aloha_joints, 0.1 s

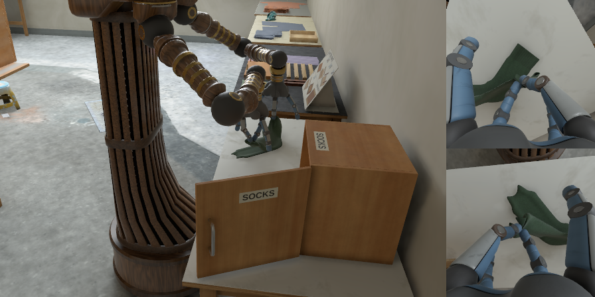R joints 49 69 -108 131 62 -91 46, 456 -117 894, 0 0 -100, 77 64 0, 0, tips 0 -10 180, 116 0 177, 0 8 180, -116 0 177. L joints 52 61 -97 120 61 -98 -26, 548 157 894, 0 0 -100, 5 100 0, 0, tips 0 9 180, 116 0 177, 1 -10 179, -116 0 177. Torso joints 383. Base. Camera 505 -1692 1655, -10 88 -46, 99 12 2
[0.915, 1.062, -1.701, 2.092, 1.059, -1.711, -0.453, 0.00, 0.000, 0.009, 0.180, 0.116, 0.000, 0.177, 0.001, -0.010, 0.179, -0.116, 0.000, 0.177, 0.851, 1.201, -1.881, 2.289, 1.090, -1.597, 0.796, 0.00, 0.000, -0.010, 0.180, 0.116, 0.000, 0.177, 0.000, 0.008, 0.180, -0.116, 0.000, 0.177, 0.383, 0.000, 0.000, 0.000]

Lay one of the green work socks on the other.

[0.968, 1.039, -1.764, 2.125, 1.018, -1.697, -0.452, 0.00, 0.000, -0.018, 0.161, 0.116, 0.000, 0.176, 0.000, 0.028, 0.150, -0.116, 0.000, 0.176, 0.846, 1.166, -1.937, 2.303, 1.031, -1.591, 0.831, 0.00, 0.000, 0.019, 0.160, 0.116, 0.000, 0.177, 0.000, -0.030, 0.150, -0.116, 0.000, 0.176, 0.383, 0.000, 0.000, 0.000]
